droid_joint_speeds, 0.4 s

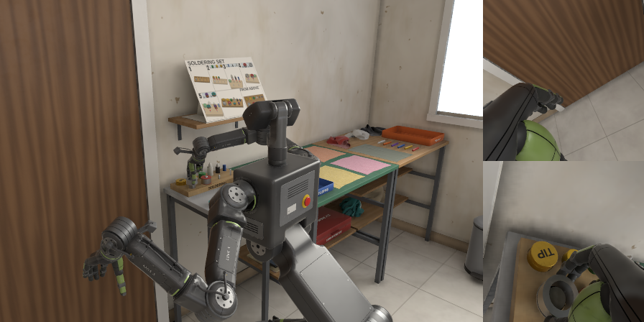R joints 104 23 -104 88 -115 83 -80, 592 -106 66, 6 5 -100, 85 -52 3, 49, tips 15 12 124, 24 77 126, 6 77 125, -11 42 56, -22 42 51. L joints -48 42 94 114 90 -98 -24, 156 569 64, 0 0 -100, -100 0 0, 96, tips 15 12 123, 21 -106 124, 4 -106 125, -13 -107 122, -28 -104 102. Torso joints 264. Base. Camera -716 1004 711, 63 -71 -31, -75 -67 0

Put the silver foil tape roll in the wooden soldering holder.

[-0.04, 0.00, -0.02, 0.01, -0.03, -0.03, 0.03, 0.64, 0.000, 0.000, 0.000, 0.000, 0.000, 0.000, 0.000, 0.000, 0.000, 0.000, 0.000, 0.000, 0.000, 0.000, 0.000, 0.00, 0.00, 0.00, 0.00, 0.00, 0.00, 0.00, 0.00, 0.000, 0.000, 0.000, 0.000, 0.000, 0.000, 0.000, 0.000, 0.000, 0.000, 0.000, 0.000, 0.000, 0.000, 0.000, 0.000, 0.000, 0.000, 0.000]
